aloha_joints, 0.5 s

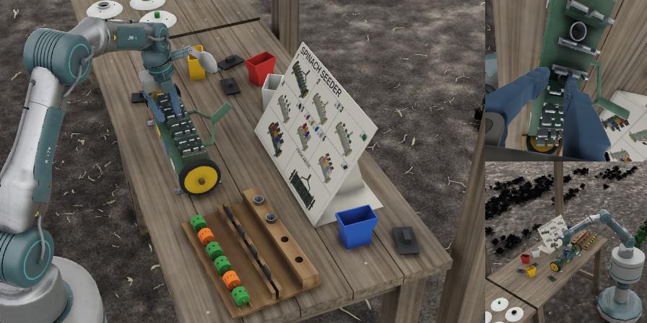R joints -26 37 81 -7 57 142, 630 259 109, 13 -5 -99, 91 -38 14, 30. Torso joints 115. Base. Camera -196 -1028 1196, 49 59 -64, 74 -67 -5
[-0.447, 0.653, 1.410, -0.126, 0.987, 2.479, 0.33, 0.115, 0.000, 0.000, 0.000]

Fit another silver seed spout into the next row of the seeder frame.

[-0.446, 0.666, 1.427, -0.130, 0.955, 2.484, 0.33, 0.115, 0.000, 0.000, 0.000]
